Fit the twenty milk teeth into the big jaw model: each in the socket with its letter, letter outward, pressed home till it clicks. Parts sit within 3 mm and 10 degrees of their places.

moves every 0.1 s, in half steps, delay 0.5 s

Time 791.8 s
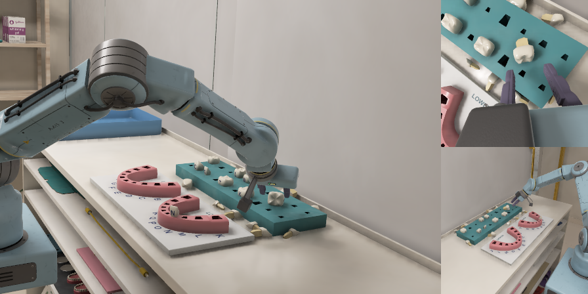C514 R529604562519572567596501472045e456533489

hold
R503510510
R506520521503500500500
R508522524
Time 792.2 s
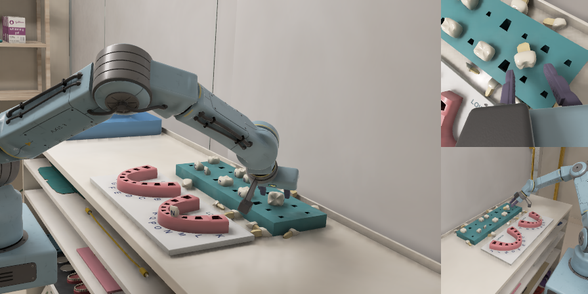C514 R530605565519571568596501472045e457534490

R508518517
R505514513
R505510509
R502504506
hold
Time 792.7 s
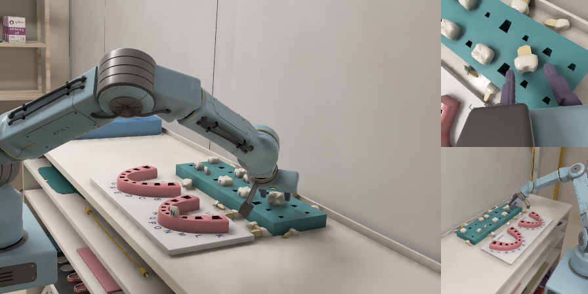C514 R530608567519570568596501472045e459536491

hold
R500500500
R500500500500500500460
R500500500500500500460
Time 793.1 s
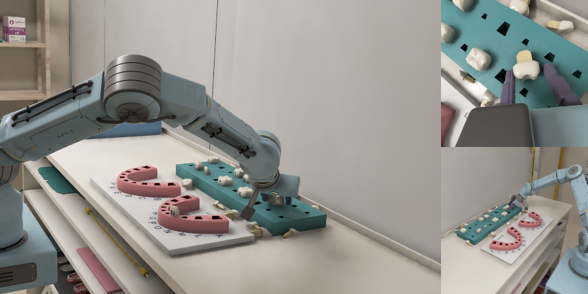C514 R532610570519570568596501472045e461538493

R500500500500500500460
R500500500500500500462
hold
hold
R500498500
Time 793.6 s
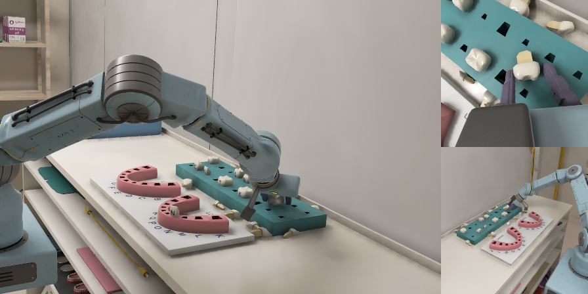C514 R532610570519570568596501472041e461538493

R500482500
R500466500
R498458501
R492460503498502504500
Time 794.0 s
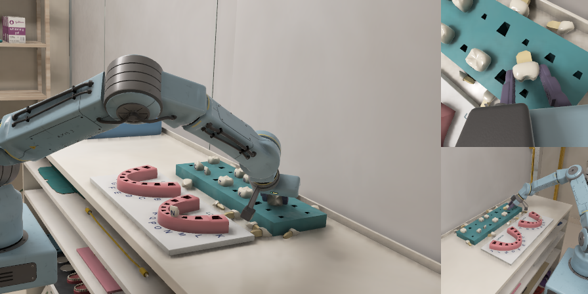C514 R532610570519570568596501472036e461538493

R473460511491508517500
R449464522483514534500
R430478534475520545500
R417496537467526551500
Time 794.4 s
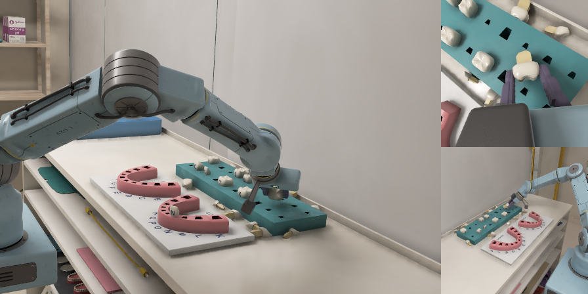C514 R532606570519570568596501472036e460536493

R411502539462530552500
R410502537460532549500
R410502537457532546500
R410502537456532545500
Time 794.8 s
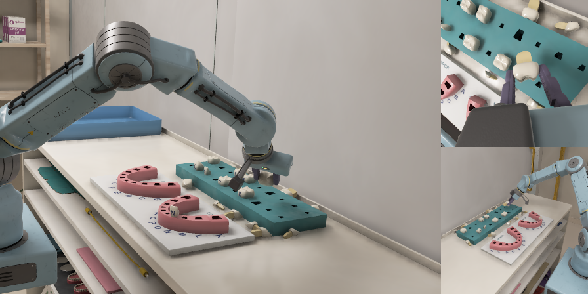C514 R522598574509581558590518461036e454521506

R410502537453534544500
R410502537452534540500
R414502537452532535500
R420500534452528530500
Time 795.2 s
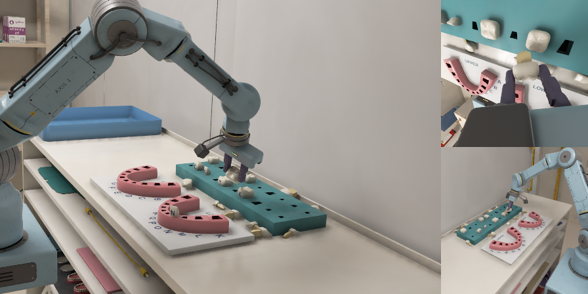C514 R503598582488594533568532434036e448510528

R434504529459524525500
R446508522466518519500
R467514513477512513500e508516527
R482516509488506507500e511514514
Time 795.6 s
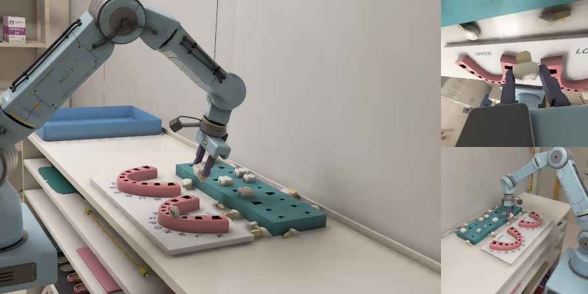C514 R486598589467594509543524413036e446508542

R492510503494502502500e507508505
R496504501e501502502
Re500502500
hold
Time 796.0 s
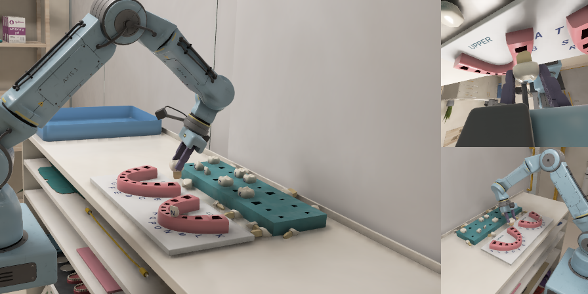C514 R472599595453588490526503404036e444509554

hold
hold
R500506497498500501500
R499514496497498502500
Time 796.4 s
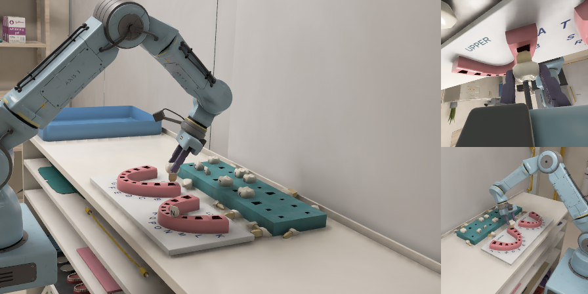C514 R471601595451586487524500403036e446511556

R500518497
R500520500
R500520500
R500522500
R500522500
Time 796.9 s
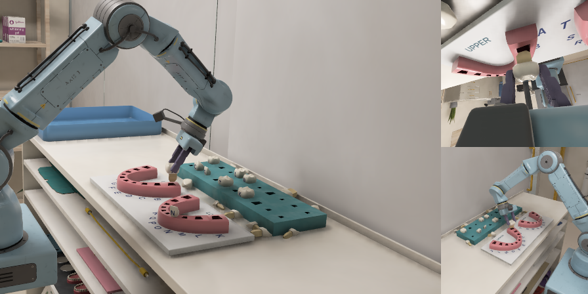C514 R471601595451586487524499403036e446512556

R497520500
R497518500
R496520498
R496520498500500500500
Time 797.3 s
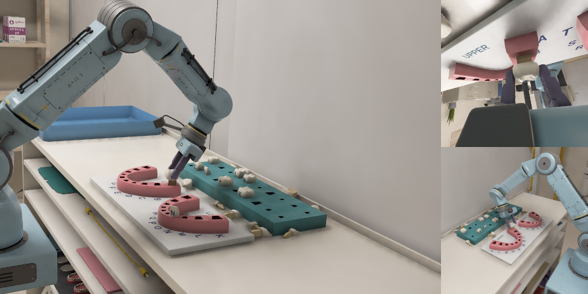C514 R471605595450586486525499403036e448514557

R497518500
R497512500
R500504500
R500500500
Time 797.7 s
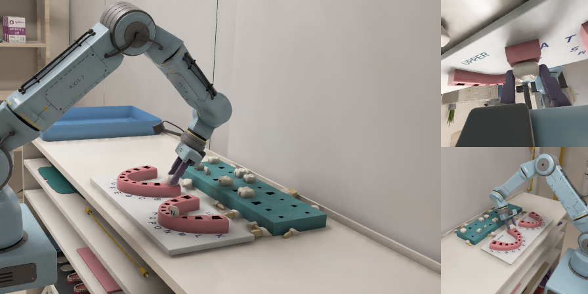C514 R471609595451586485525498403036e449515558

R500496500
R501494502
hold
hold
R500494500498500501510
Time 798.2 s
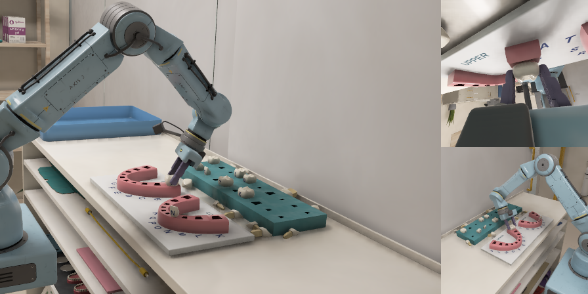C514 R471609595451586485525498403036e449515558

hold
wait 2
R505494503
R512478506
R515474509498506497500
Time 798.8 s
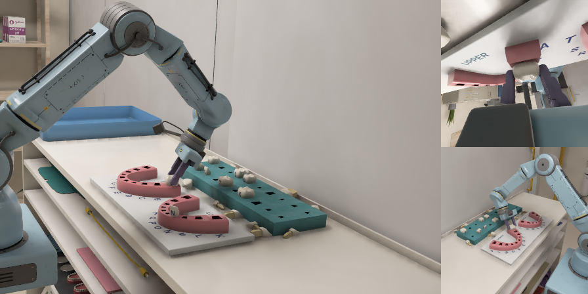C514 R471608595450586486525498403039e449515558

R513482510493518491500
R512492516485540484500
R514498522477562474500
R517502528475576469500
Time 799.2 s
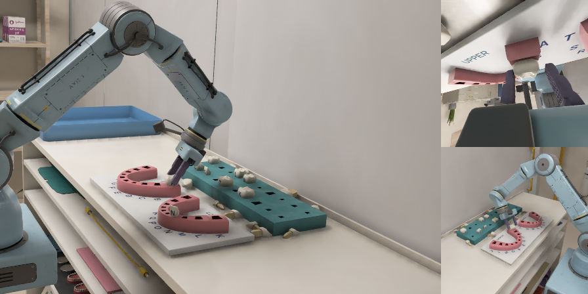C514 R471607595450585485525498403047e448515558

R518502529475584469500
R518502529479588470500
R518502529483588472500
R518502529487590474500
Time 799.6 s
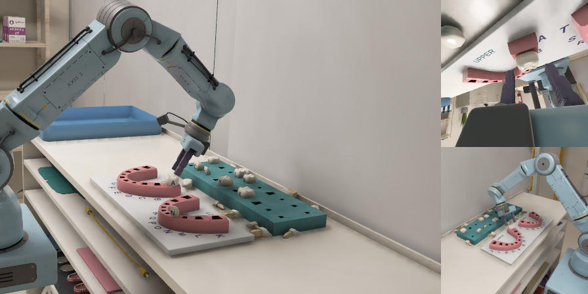C514 R474603597454588487510491401047e446513560

R521502530492592473500
R519502528496590475500
R518504529500590480500
R517510528502586483500
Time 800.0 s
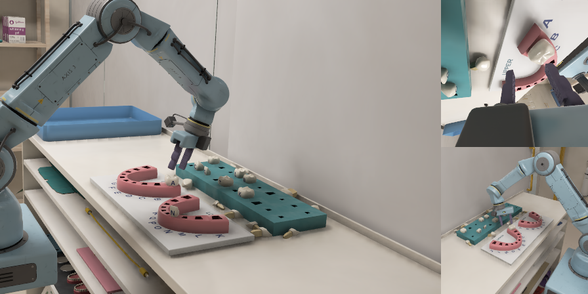C514 R478604603469595494449478417047e439510566

R516516523505572486500
R511522517505552491500
R506524511503528495500e501506512
R502518506502512496500
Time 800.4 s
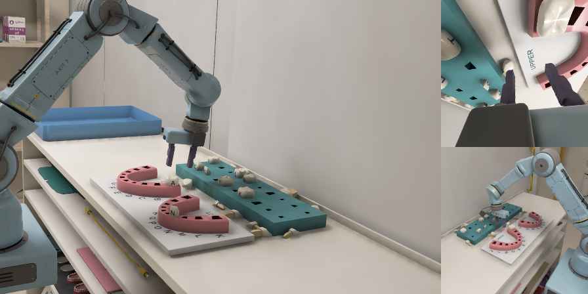C514 R482604611489599503403490478047e430508574

R501510502
hold
hold
hold
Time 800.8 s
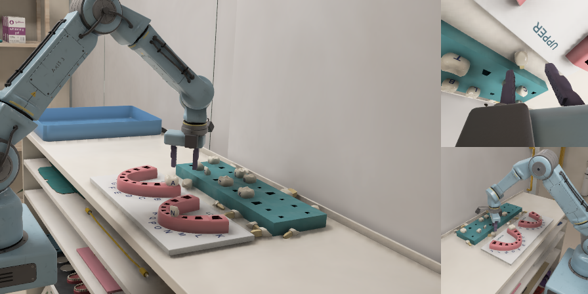C514 R485608615500600508403498522047e428509579

hold
R500500500500500500487
hold
hold
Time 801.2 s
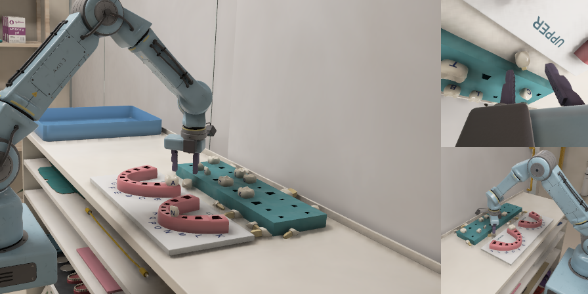C514 R485610616502600509404499527047e428509580

hold
R500508500
R498522501
R497530502
R497528502
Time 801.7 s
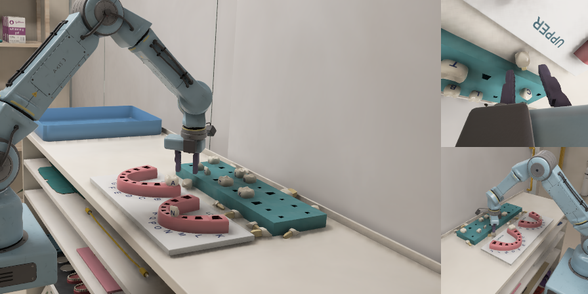C514 R485610616502600509404499528033e428509580

R498522501
R498518501
R498512501
hold
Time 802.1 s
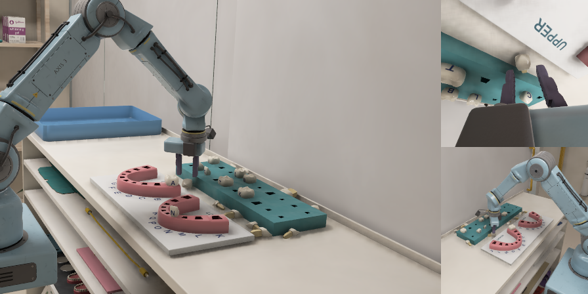C514 R485613616502600509404499527034e429510580

hold
hold
R500500500500500500466
hold
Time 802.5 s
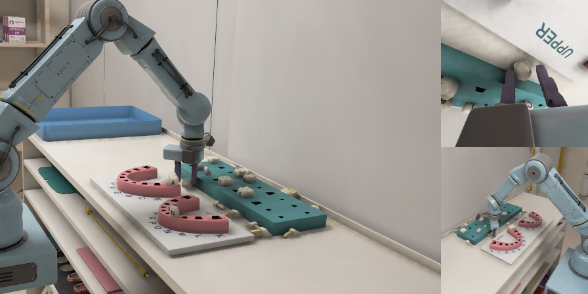C514 R485618616502600509404499527034e431513582

hold
hold
hold
hold
R500494500
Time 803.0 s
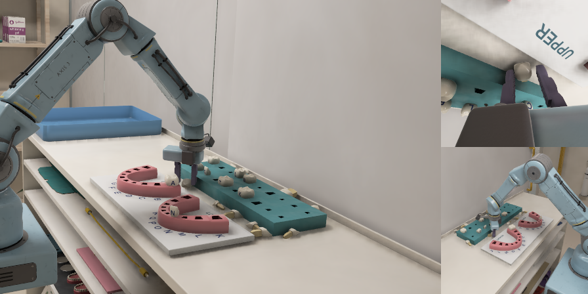C514 R485618616502600509404499528027e431513582

R500484500
R501470502
R501458502
R501456502
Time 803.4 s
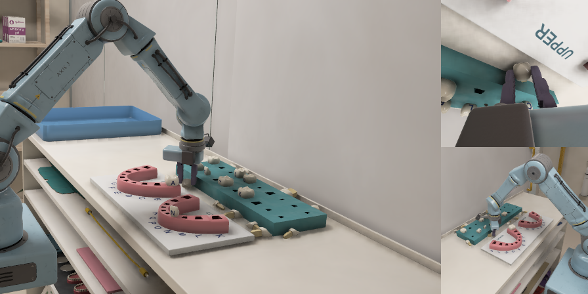C514 R484618616502600509404499527025e431513582

R502464499
R502480499
R500490500
hold
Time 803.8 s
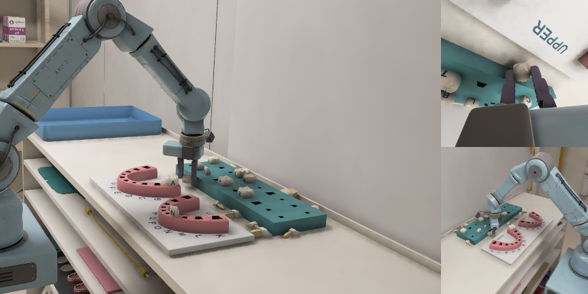C514 R484612616502600509404499527025e428510581

hold
hold
hold
R512486496501492502500
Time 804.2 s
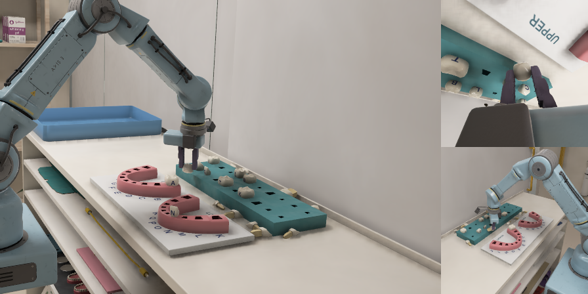C514 R485607616502600509404499527025e426508579

R530472489505482503500
R560472476509466505500
R585482466514450505500
R604492461519440505500
R606500460521438504500
R600510462521442501500
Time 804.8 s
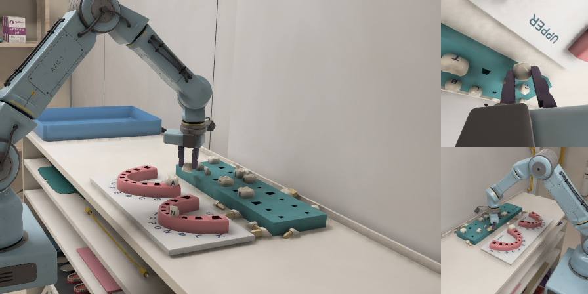C514 R486605616501600510403499523025e428508577

R581518470520452500500
R558526480514466499500
R539534485510478500500
R518534494504488499500
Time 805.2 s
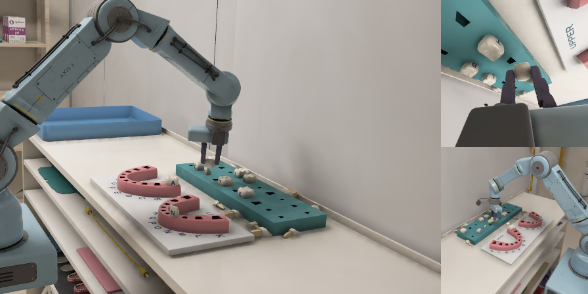C514 R502601610493598518401494491025e441513569

R508528497502496499500
R501514502
hold
hold
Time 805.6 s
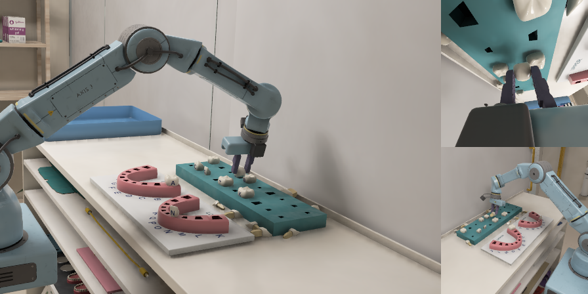C514 R521606603483594528411498454025e460529559

R500502500500500500510
R500502500500500500508
hold
hold
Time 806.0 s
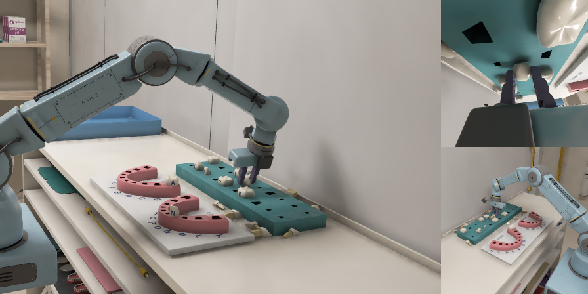C514 R523610602483594529413499451025e462531559

R500496500
R505480496
R509466493501500502500
R510470490508500504500
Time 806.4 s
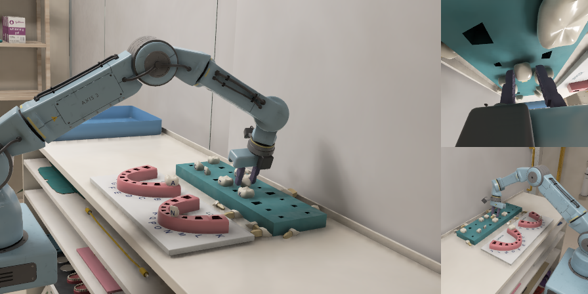C514 R523610602483594529413499451033e462531559

R509484488517500509500
R509492483532502518500
R512496476544502524500
R515496473548500526500
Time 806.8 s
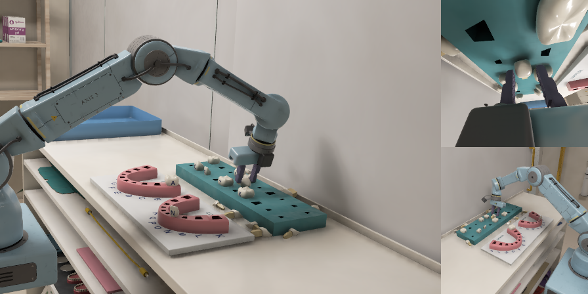C514 R524608602483594529413499451033e462531559

R511496479548500526500
R507502487543502522500e533558441
R502508493535502518500e525550455
R495514507519500511500
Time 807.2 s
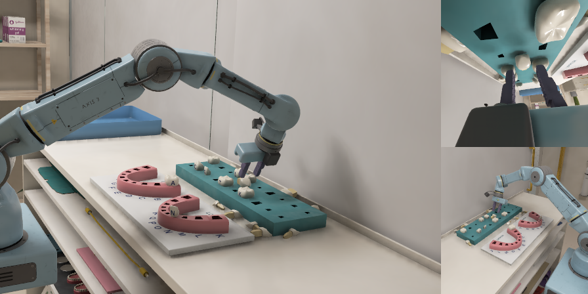C514 R525604599474585545412499452033e465533552

R491518517
R493514513
hold
hold
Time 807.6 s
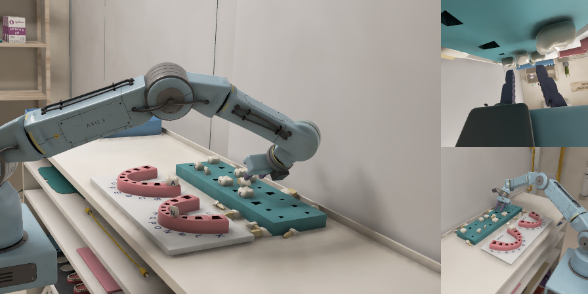C514 R528604595461558571412499452033e474547536

hold
hold
R495508509504500502500
R489516519507502502500
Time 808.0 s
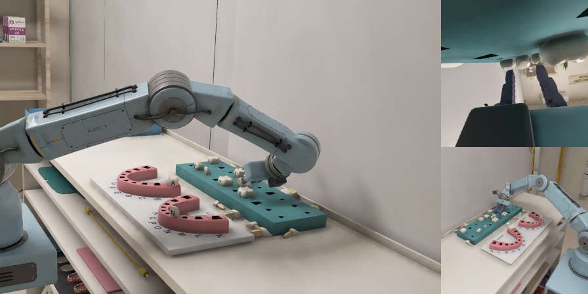C514 R526607597460556573412499452033e475549536

R488518520
R488512517503502500500
R490510513
R493508511
R495504507
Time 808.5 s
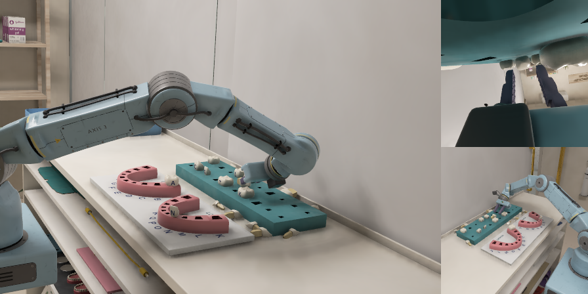C514 R526608598459554574412499452033e475549536

hold
R500500500
hold
hold
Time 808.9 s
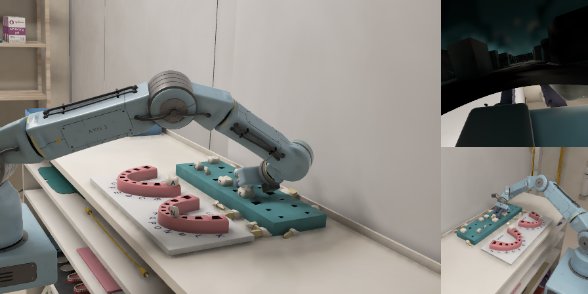C514 R523611602460553575412500453033e475549537

R500500500500500500467
hold
hold
hold
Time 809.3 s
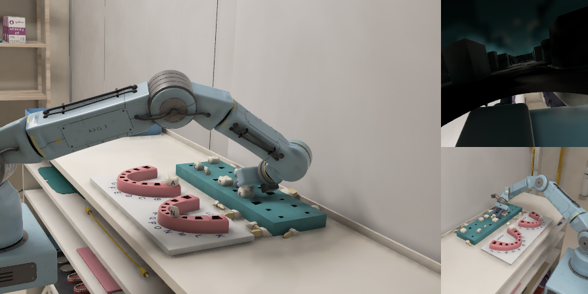C514 R523611602460553575412500453033e475549537

hold
hold
R500496500
R500478500
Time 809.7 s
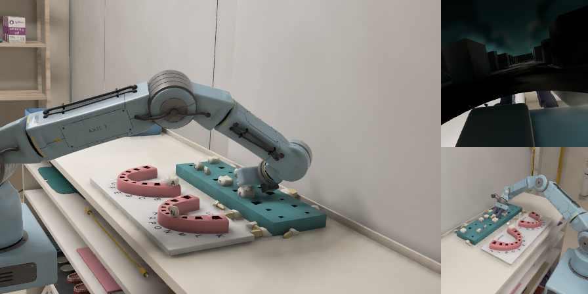C514 R523611602460553575412500453026e475549537

R497456500500498497500
R488438501504490489500
R474436503507480477500
R455460505512466457500
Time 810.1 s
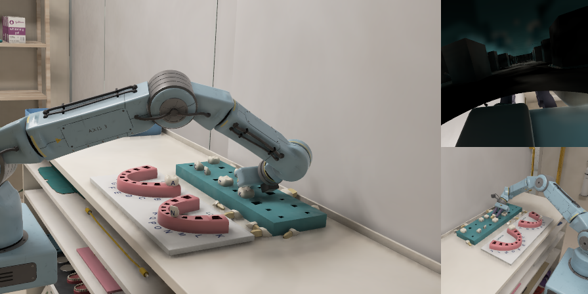C514 R523611602460553575412500453025e475549537

R437482507519450440500
R427498507523440432500
R425502508524436433500
R425502508523434436500e476464473
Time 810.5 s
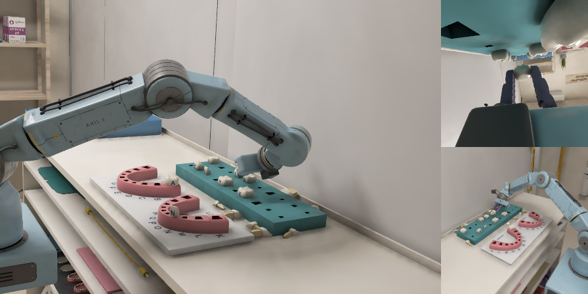C514 R521601602459553574414506449025e472543537

R425500508523432436500
R424500506525430437500
R422502508524426440500
R427502507525426445500
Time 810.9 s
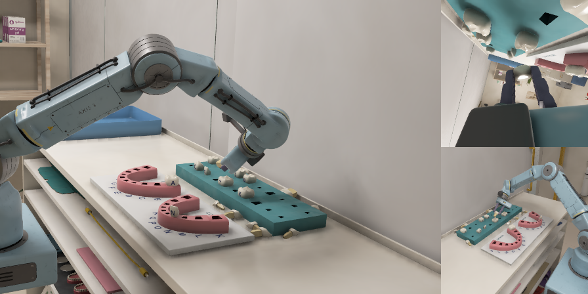C514 R507598604459561567450547427025e466531533

R427502507525426447500
R425500508526422449500
R425500508526420452500
R425502508525420455500
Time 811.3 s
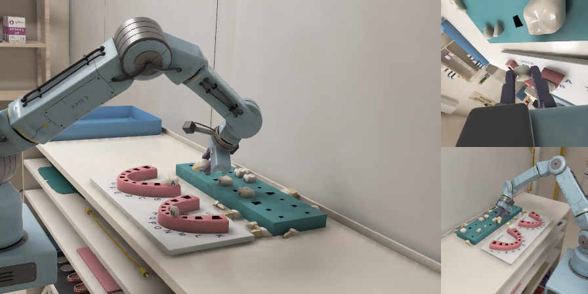C514 R488598606457571556527570433025e459522527

R425502508526420459500e496498488
R425500508528418461500e500502490
R425500508527416463500
R425500508527416466500
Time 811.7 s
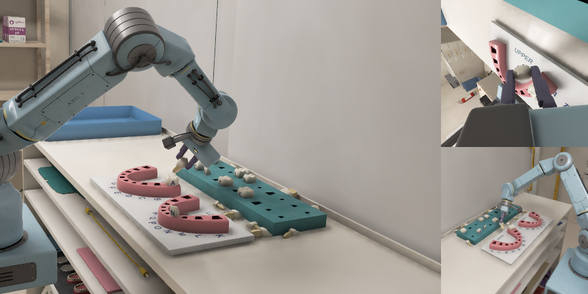C514 R472598607456577546579557479025e456518524

R431502506525420470500
R441502506521432478500
R451502505518446484500
R467504503513462490500
